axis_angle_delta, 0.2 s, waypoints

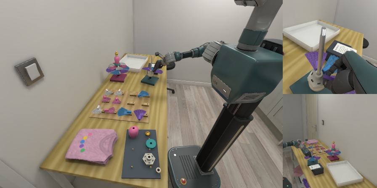R 301 -559 118, 44 -12 -89, -11 -99 8, 1, tips 16 34 124, 16 56 125, 7 45 65, -10 42 58, -21 41 53. Base. Camera 534 480 634, -9 -80 -60, -99 10 2

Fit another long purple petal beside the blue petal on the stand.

position: 0.1 0.0 -0.3; gripper: 0.0; thumb: 0.0 0.6 -0.2; index: 0.1 -0.5 -0.2; middle: 0.0 0.0 0.0; ring: 0.0 0.0 0.0; little: 0.0 0.0 0.0
